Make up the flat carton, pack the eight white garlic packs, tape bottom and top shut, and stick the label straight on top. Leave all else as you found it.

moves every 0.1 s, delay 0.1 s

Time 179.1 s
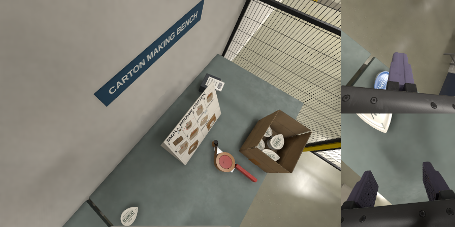C569 R527703164500600500445500584075e608640181 L520668106558568455486454412000e427651171 E500569

R456515458500492501500e452515477
R462512464499493501500e458510481
R473509473499495500500e469506487
R485505484500497500500
R494502493
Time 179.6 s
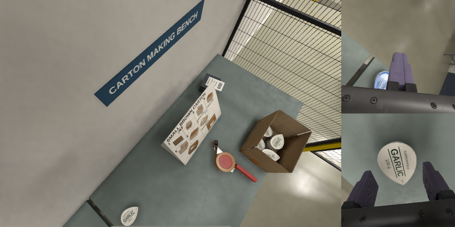C569 R508709146500600500436500577075e585647170 L520669106558568455486454412000e427651171 E500569

hold
hold
hold
hold
R502509502500499500515
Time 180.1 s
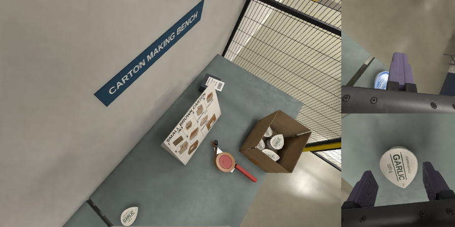C569 R507709145500600500435500576075e583647169 L520669106558568455486454412000e427651171 E500569

R504518504500498500500
R504524504
R502524502
R501522500
R500518500e496499495
